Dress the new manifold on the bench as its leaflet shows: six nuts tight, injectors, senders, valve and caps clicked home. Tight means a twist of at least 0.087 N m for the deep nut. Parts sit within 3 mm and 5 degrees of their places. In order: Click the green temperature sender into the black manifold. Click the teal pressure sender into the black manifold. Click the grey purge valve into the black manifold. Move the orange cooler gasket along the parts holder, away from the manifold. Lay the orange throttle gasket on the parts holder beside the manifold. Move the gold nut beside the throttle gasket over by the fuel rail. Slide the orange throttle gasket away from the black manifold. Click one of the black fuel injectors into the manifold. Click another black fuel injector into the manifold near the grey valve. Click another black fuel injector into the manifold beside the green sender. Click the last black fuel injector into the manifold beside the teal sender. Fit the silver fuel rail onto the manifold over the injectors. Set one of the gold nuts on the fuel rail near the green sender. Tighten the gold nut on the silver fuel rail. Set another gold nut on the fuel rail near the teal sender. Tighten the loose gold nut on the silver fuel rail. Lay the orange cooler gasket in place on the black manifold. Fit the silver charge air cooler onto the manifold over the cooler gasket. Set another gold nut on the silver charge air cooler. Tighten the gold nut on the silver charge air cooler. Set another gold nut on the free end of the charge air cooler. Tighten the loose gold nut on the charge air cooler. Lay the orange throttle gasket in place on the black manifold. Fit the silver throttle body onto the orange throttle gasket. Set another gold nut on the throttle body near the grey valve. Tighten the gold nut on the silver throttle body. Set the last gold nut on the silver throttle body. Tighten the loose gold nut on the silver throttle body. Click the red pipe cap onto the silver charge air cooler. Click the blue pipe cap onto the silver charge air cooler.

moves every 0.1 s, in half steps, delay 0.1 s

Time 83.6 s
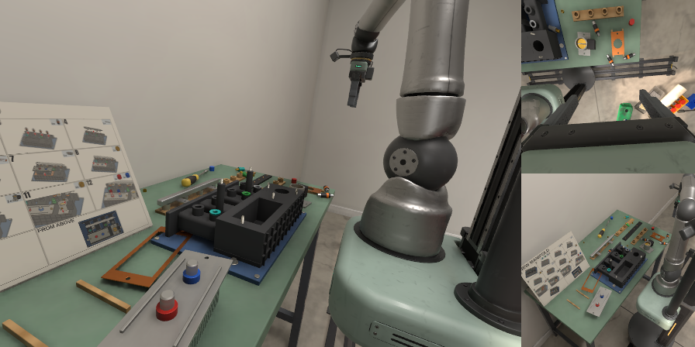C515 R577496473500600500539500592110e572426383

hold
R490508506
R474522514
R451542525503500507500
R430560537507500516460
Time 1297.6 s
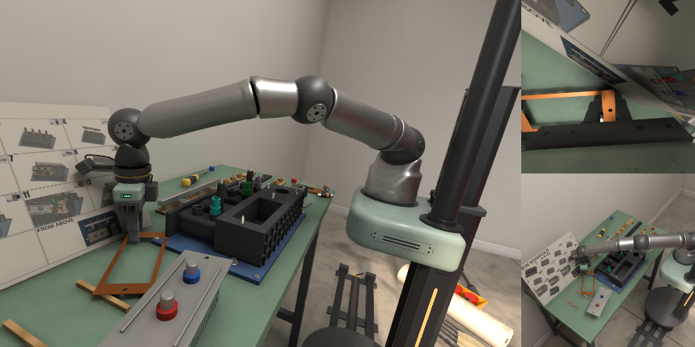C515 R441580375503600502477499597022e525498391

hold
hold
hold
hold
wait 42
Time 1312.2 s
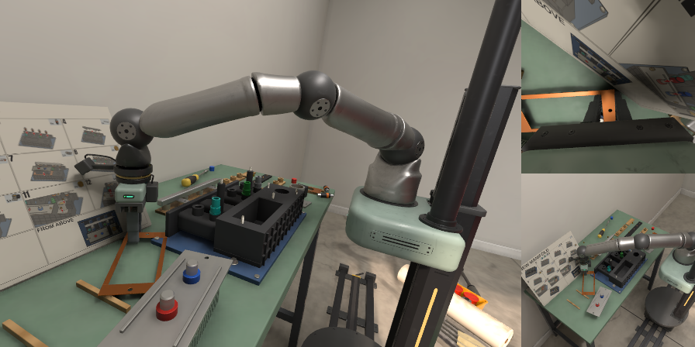C515 R441580374500600501472499596022e526496390

hold
hold
hold
hold
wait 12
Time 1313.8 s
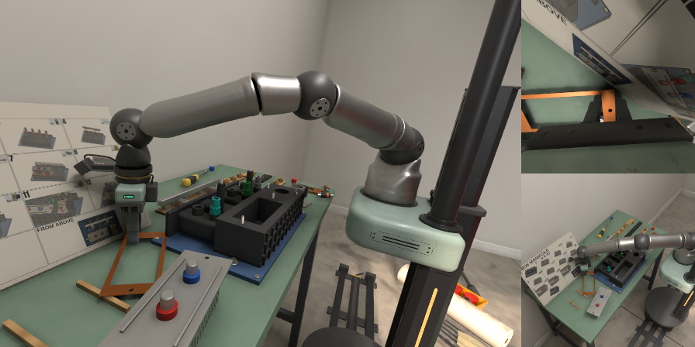C515 R441580374500600501471499596022e526496390

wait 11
R497496479495494503500
R497496479495492503500
hold
hold
hold
hold
hold
hold
hold
R497496479
hold
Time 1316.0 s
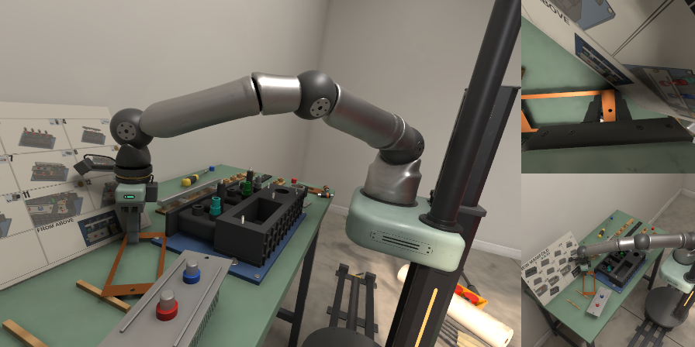C515 R441580374499600501469499595022e526495390

hold
hold
hold
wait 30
R497498479496494501500
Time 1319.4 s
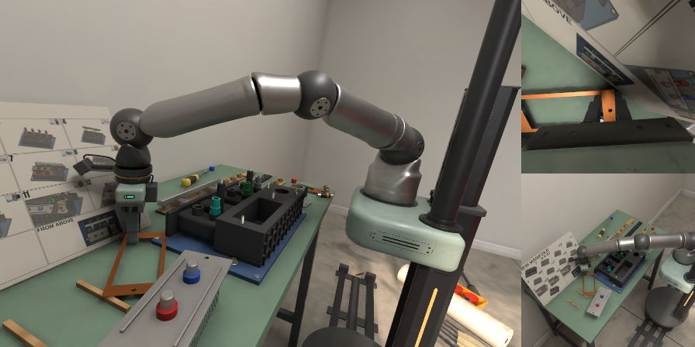C515 R441580374499600501468499595022e526495390

R497498477496492501500
hold
R495496478495492503500
hold
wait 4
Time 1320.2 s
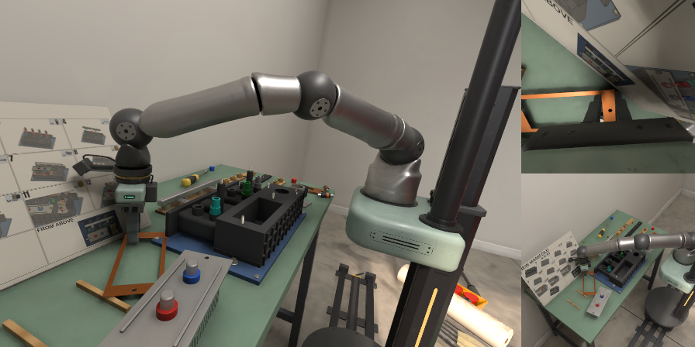C515 R441580374499600501467499595022e526496390

hold
hold
hold
hold
hold
hold
hold
hold
hold
hold
hold
R497498479
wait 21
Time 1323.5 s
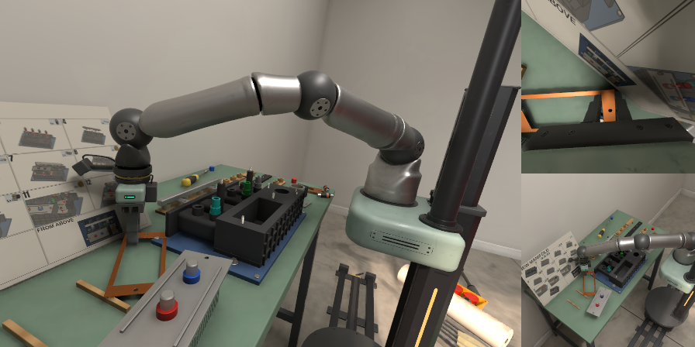C515 R441580374499600501466499594022e526496390

hold
hold
hold
hold
R497498479496494501500
R497498477496492501500
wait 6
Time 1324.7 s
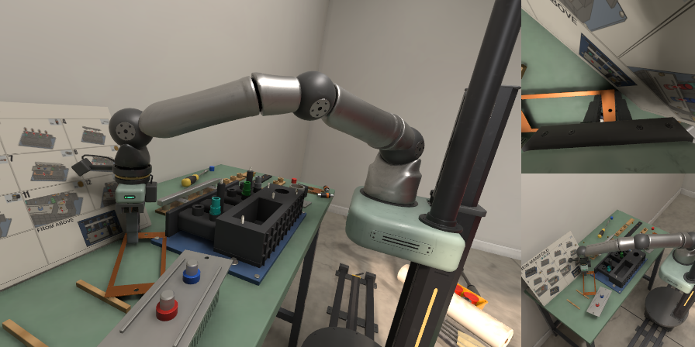C515 R441580373499600501465499594022e526496390

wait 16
R497498479
hold
hold
hold
hold
hold
hold
hold
hold
hold
hold
hold
hold
hold
hold
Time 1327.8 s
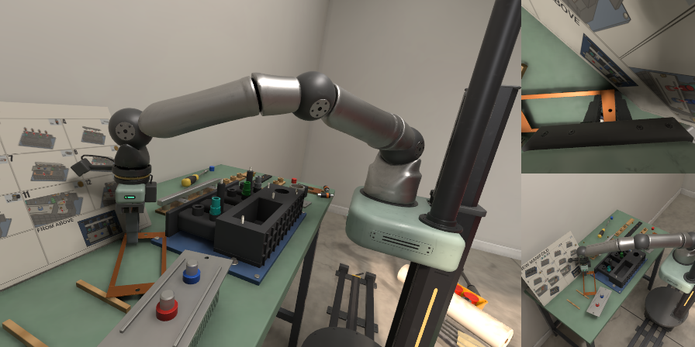C515 R441580373499600501464498593022e526496390

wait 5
R497498479496494501500
R497498477496492501500
hold
R497498477495492503500
hold
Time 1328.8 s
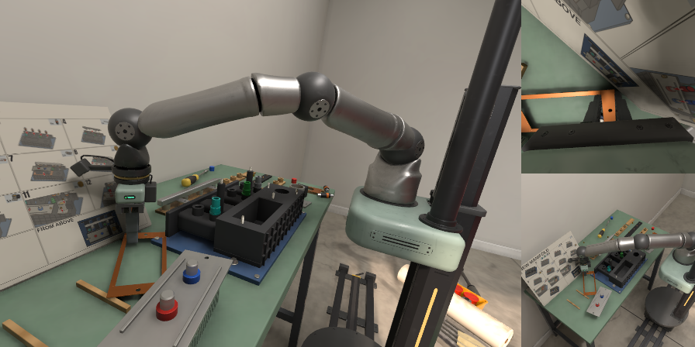C515 R441580373499600502464498593022e526496390

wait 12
R497498479
hold
hold
hold
hold
hold
hold
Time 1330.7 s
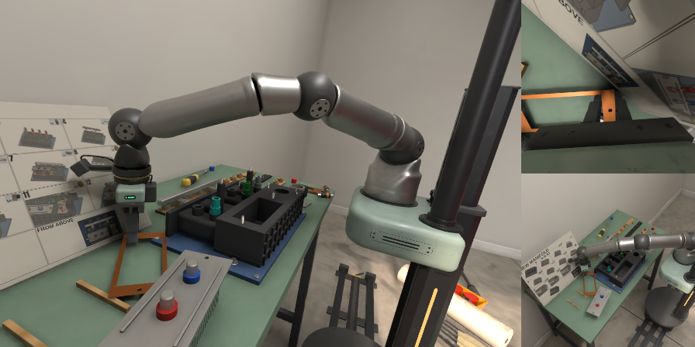C515 R441580373499600501462498593022e526496390

hold
R497498479
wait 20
R497498479496494501500
R495498476496492501500
hold
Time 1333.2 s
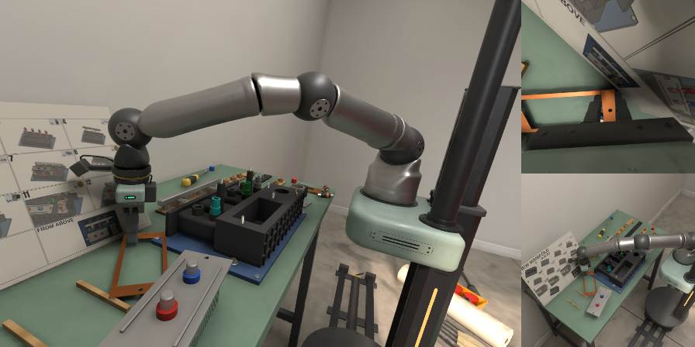C515 R441580373499600502462498592022e526496390

hold
hold
R495498476493492503500
hold
hold
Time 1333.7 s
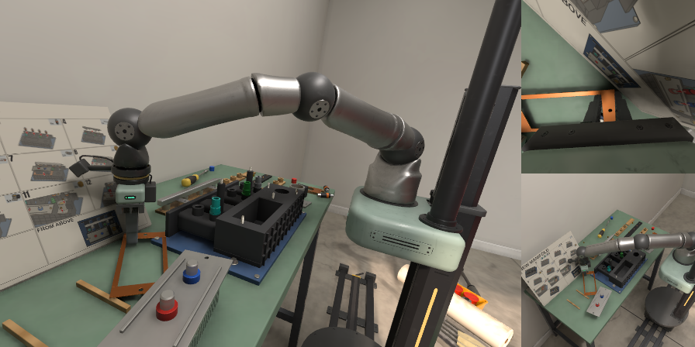C515 R441580373499600501461498592022e526496390

hold
hold
hold
hold
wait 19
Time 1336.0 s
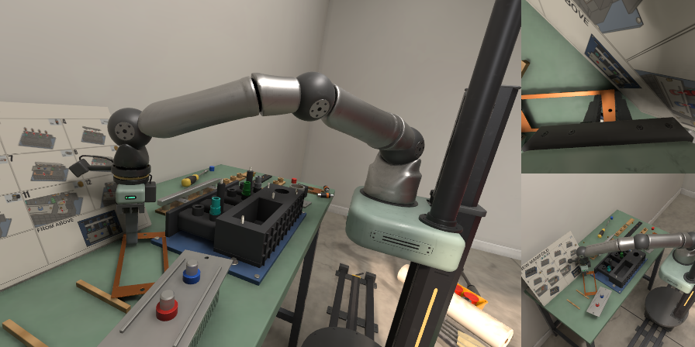C515 R441580373499600501460498592022e526496390

hold
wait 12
R494498480496494501500
R494498480496492501500
hold
